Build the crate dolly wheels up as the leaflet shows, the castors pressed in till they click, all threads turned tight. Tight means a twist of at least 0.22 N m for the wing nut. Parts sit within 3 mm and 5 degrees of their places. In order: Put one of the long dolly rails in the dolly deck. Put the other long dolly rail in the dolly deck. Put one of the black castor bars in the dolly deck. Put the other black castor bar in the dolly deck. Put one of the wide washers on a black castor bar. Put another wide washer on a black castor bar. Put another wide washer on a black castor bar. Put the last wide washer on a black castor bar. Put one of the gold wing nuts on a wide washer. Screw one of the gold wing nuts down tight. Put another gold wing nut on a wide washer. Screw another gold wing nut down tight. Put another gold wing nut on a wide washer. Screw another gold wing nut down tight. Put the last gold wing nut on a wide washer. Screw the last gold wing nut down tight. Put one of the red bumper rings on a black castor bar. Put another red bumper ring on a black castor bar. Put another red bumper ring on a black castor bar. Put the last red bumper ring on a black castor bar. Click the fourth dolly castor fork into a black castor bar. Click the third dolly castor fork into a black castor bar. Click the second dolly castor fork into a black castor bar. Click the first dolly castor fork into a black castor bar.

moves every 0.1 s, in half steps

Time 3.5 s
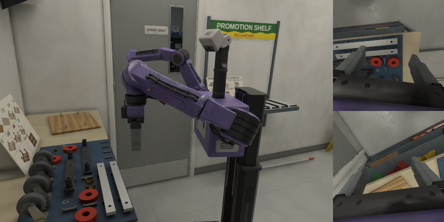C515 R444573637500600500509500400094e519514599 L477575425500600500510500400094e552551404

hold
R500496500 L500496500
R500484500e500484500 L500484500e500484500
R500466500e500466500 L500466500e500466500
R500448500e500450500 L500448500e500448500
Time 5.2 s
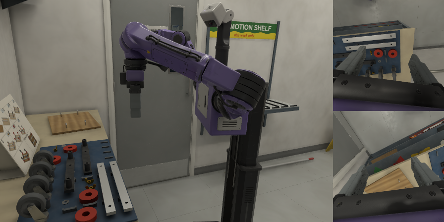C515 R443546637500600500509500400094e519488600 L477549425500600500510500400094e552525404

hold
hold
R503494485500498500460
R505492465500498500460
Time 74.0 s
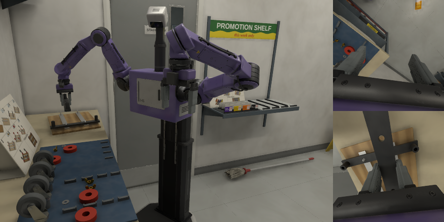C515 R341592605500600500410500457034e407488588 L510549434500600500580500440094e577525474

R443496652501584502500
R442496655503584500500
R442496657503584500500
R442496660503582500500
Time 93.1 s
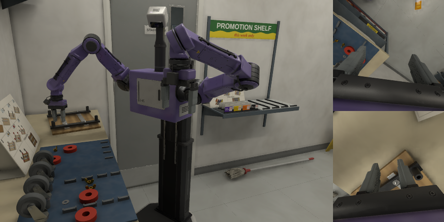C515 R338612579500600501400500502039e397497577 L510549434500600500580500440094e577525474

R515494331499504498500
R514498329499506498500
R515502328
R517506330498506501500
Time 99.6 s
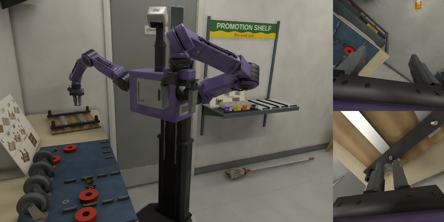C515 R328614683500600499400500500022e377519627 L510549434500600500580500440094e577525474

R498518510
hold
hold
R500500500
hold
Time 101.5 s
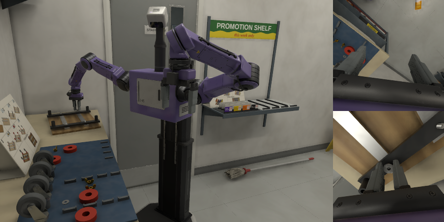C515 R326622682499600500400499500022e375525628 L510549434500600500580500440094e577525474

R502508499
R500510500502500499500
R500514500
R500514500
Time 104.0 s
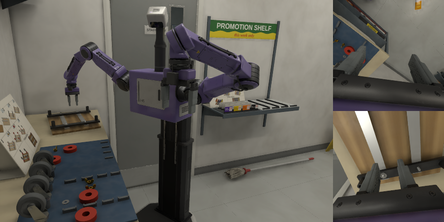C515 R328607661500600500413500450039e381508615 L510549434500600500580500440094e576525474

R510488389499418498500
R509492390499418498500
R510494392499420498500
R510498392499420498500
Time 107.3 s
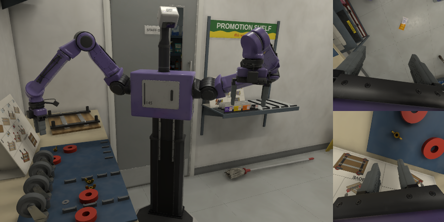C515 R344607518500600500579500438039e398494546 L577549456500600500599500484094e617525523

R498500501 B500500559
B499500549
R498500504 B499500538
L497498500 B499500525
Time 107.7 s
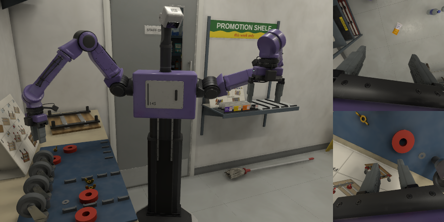C515 R355607496500600500587500451039e404494532 L594549469500600500600500499094e624525541

R498500504500502500500 B500500511
R497502503 L495500497
R496502501
hold
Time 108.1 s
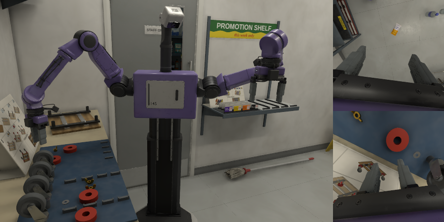C515 R357607494500600500588500452039e405494530 L596549471500600500600500501094e624525544

hold
hold
hold
hold
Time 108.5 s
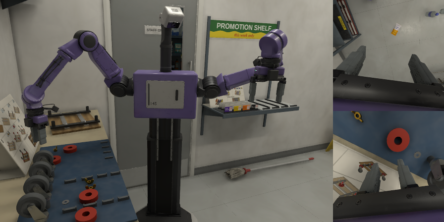C515 R356607494500600500587500452039e405494530 L596549471500600500600500500094e624525543

hold
R509490495500496500500
R524480491500490500500
R549472478500480500500
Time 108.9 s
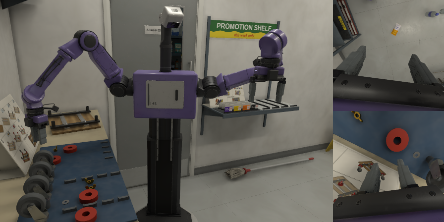C515 R357606493500600500588500453039e406494530 L596549471500600500600500500094e624525543

R576470467500472500500
R605474451500458500500
R624478441500446500500
R636484429500434500500
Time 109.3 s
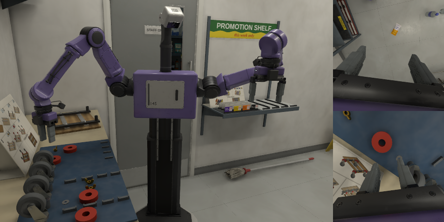C515 R372602487500600500596500472039e414490531 L596549471500600500600500500094e624525543

R636488423499426498500
R628492420499420498500
R618496417500416497500
R602496413500416500500
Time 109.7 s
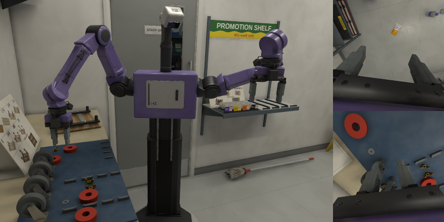C515 R392600474500600500599500513039e420489530 L596549471500600500600500500094e624525543

R589498410500416500500
R575500406499416498500
R563504403499416498500
R551508397499416498500
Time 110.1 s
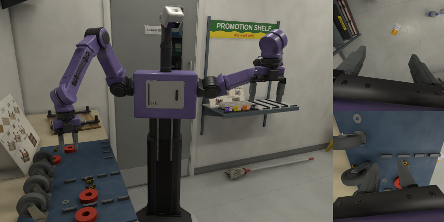C515 R404600462500600501586500551039e420492523 L596549471500600500600500500094e624525543

R540512393499416498500
R531520385499416498500
R521530380499418498500
R514544381497424500500
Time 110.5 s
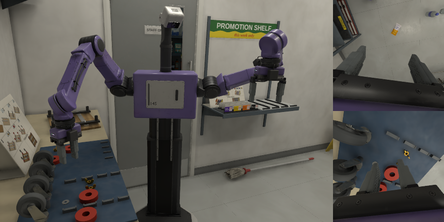C515 R411603442500600501548499588039e417503512 L596549471500600500600500500094e624525544

R507558391497430500500
R502572413497442500500
R499580439497452500500
R500572464497468500500
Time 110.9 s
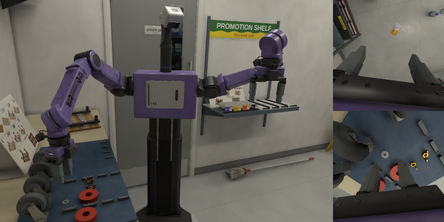C515 R413613427500600501515499599039e415519501 L596549471500600500600500500094e624525544

R499558483
R499536493
hold
hold
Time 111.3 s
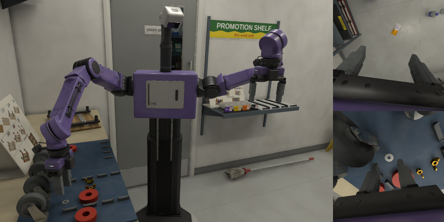C515 R412620425501600500508500600039e415525498 L596549471500600500600500500094e624525543

hold
hold
hold
R501510502
R503522503
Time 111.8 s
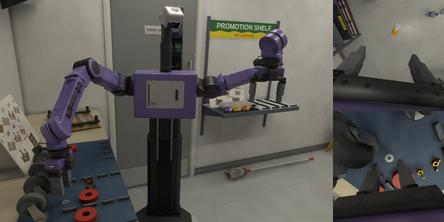C515 R412621425500600500508500600039e415525498 L596549471500600500600500500094e624525543

R503538503
R501548502500498500500
R501550502
R501546502
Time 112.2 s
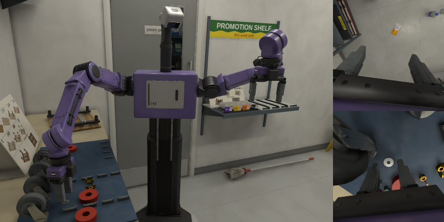C515 R413628425500600500507500600039e415528497 L596549471500600500600500500094e624525543

R500536500500500500500
R500526500
R500518500
R500512500
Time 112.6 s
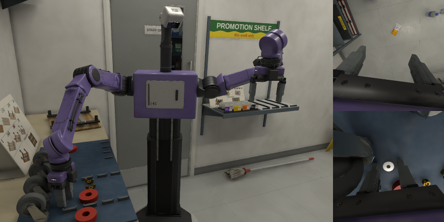C515 R413633425500600500507500600039e416532495 L596549471500600500600500500094e624525543

hold
R500504500
R500502500500500500482
hold
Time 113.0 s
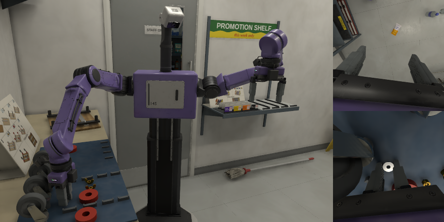C515 R413633425500600500507500600024e416532495 L596549471500600500600500500094e624525543

R499502498
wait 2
R500500500
hold
R500498500500500500496
R500488500
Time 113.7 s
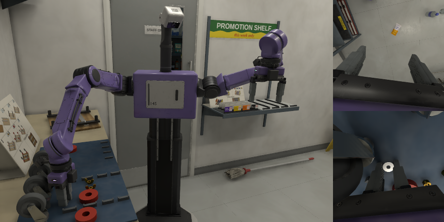C515 R413633425500600500507500600024e416532495 L596549471500600500600500500094e624525543

R500472500
R499448506500502500500
R499426514
R498412532500504500500
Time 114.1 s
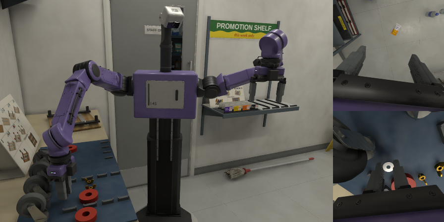C515 R413627426500600500508500600024e415527497 L596549471500600500600500500094e624525543

R496404555500506500500
R494410582502508499500
R489420604503508500500
R481438626503510500500
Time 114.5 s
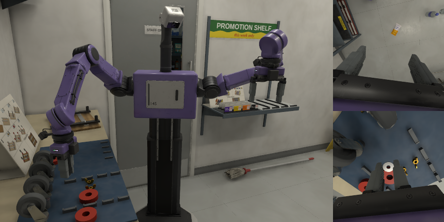C515 R412611438500600499512501599024e413511507 L596549471500600500600500500094e624525543

R471452639503510500500
R454466647503512500500
R440478646502514499500
R423488640502514499500
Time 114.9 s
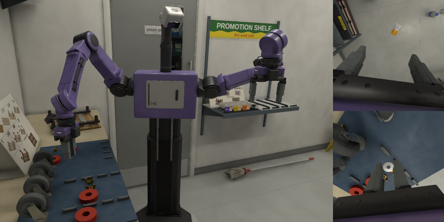C515 R406605458500600499517501598024e408497523 L596549471500600500600500500094e624525543

R408496631502514499500
R393502619503512500500
R382506608503512500500e462488574
R373508600503510500500e479492550
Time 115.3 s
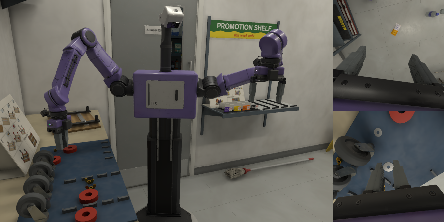C515 R387605479501600499525501597024e401493538 L596549471500600500600500500094e624525543

R365510591503510500500e496492527
R362512583501508502500e501498504
R363516575501508502500e497506490
R374520563e489514480
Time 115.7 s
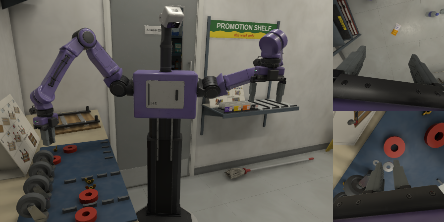C515 R366607492501600500530500596024e399492541 L596549471500600500600500500094e624525543

R391524552501506502500e484520474
R418528538e484522474
R446528526e487520474
R471522515
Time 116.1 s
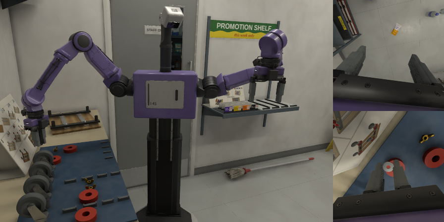C515 R353612498501600500532499595024e397496538 L596549471500600500600500500094e624525543

hold
hold
hold
hold
B498500497
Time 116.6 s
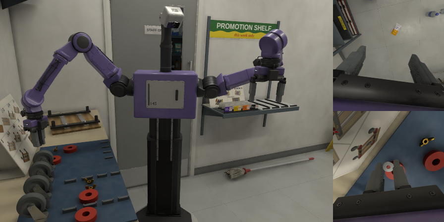C515 R353613499500600500532500595024e396497536 L596549471500600500600500500094e624525543

B491500485
B479501467
R498498507 L497496505 B468501450
R494498512 B462502441
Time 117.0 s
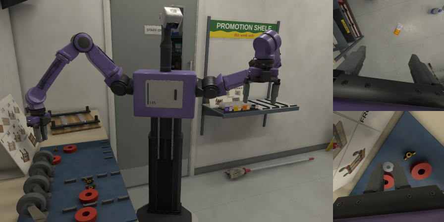C515 R348613513500600501538499593024e393497552 L589550469500600501600500494094e621525541

L495494509 B460502438
B463502442
B471501456
B483501474
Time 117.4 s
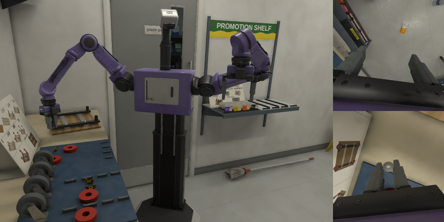C515 R339613560501600499554500584024e391497585 L568548474500600500597500476094e614525536

R504500492 L504504492 B491500493
R502502490 L505504493 B485500505
L503502497 B470500513
B456500517
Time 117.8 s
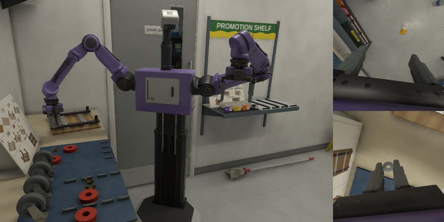C515 R340613564501600501554499584024e393497592 L569550475500600501597500475094e616525543

B451499519
B455499518
B468500513
B485500505
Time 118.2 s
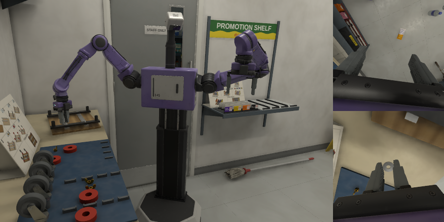C515 R348612577500600499550501587024e398497604 L581548502500600499598500480094e623525566

hold
hold
hold
hold
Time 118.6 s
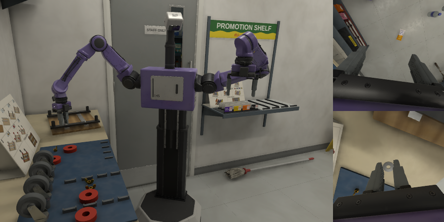C515 R348613575501600501550499587024e398497605 L581549500500600501598500481094e623525567

hold
hold
hold
R494490505
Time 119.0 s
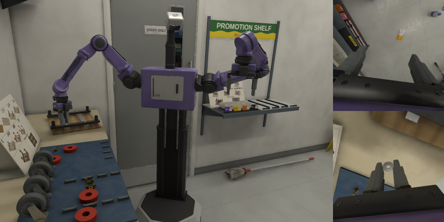C515 R348613577500600500550500587024e398497605 L581549502500600500598500481094e623525567

R491478520500502500500e509490505
R478470546e515488506
R467470570500504500500e513490503
R452476593500506500500e506496501
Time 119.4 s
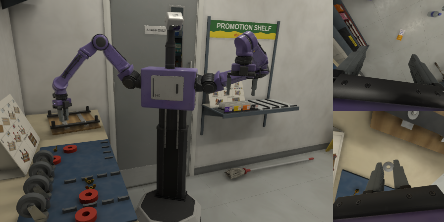C515 R346610581500600500550500586024e400495606 L581549502500600500598500481094e623525567

R440480613500508500500e496502498
R432486629500510500500e487512493
R427488639501512502500e475520497
R427492642501514502500e464530503
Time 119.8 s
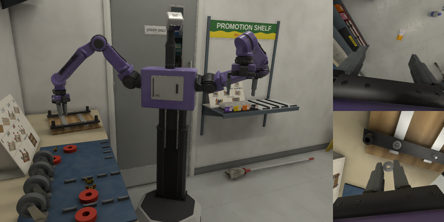C515 R335606601501600500555500584024e398496606 L581549501500600500598500481094e623525567

R427494642501514502500e455534518
R428496643501514502500e449540529
R426498644501512502500e445548534
R426502644501512502500e442556539
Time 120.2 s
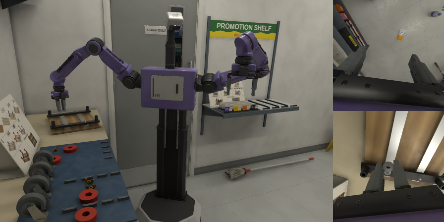C515 R324606623501600500561500579024e390502610 L581549501500600500598500481094e623525567

R428504643501512502500e439566542
R427506642501514502500e436578544
R428510640501512502500e439586552
R432516632501510502500e442596555
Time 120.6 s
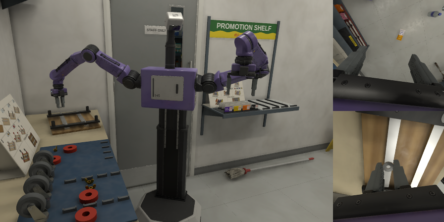C515 R312606646501600500567500575024e381514617 L581549502500600500598500481094e623525567

R439522621501508502500e448602560
R450530600501506502500e459598554
R462536574501506502500e471584547
R477538544
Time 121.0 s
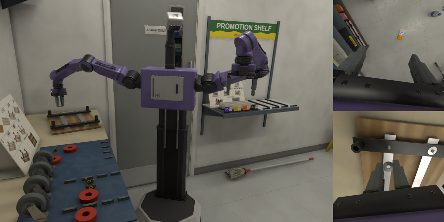C515 R303610663501600500569500572024e373529626 L581549502500600500598500481094e623525567

R489536522
R495526507
hold
R500506500
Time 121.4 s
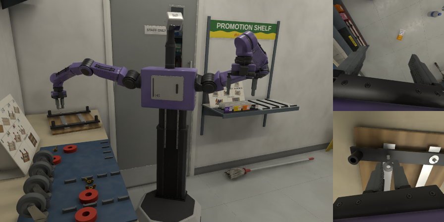C515 R302615666500600500570500571024e372534628 L581549502500600500598500481094e623525567

hold
hold
hold
R497508503
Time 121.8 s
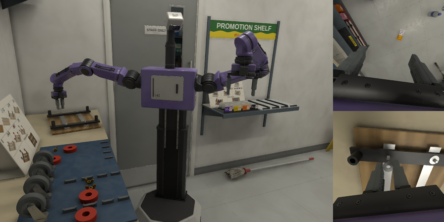C515 R302615666500600500570500571024e372534628 L581549502500600500598500481094e623525567

R495516504
R495526507
R495530507
R497530505
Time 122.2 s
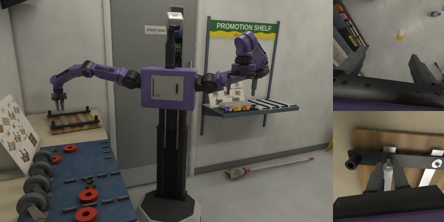C515 R301619667500600500570500571024e372537630 L581549502500600500598500481094e623525567

R498524504
R498514501
hold
hold
hold
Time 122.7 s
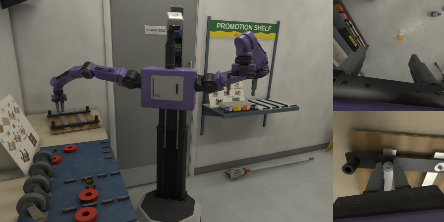C515 R301622667500600500570500571024e371539631 L581549502500600500598500481094e623525567

R500502500
hold
R501506502
R501508502
R502512499
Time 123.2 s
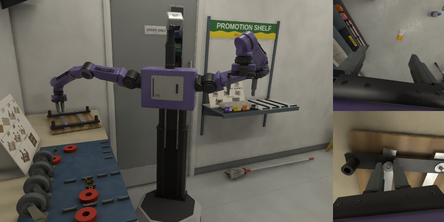C515 R301623667500600500570500571024e371540631 L581549502500600500598500481094e623525567

R500514500
R500514500
R500512500
R500508500
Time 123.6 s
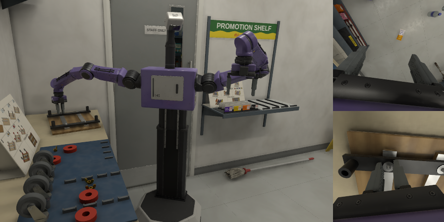C515 R301625667500600500570500571023e371541632 L581549502500600500598500481094e623525567

hold
R500502500
hold
hold
R501500502500502500513
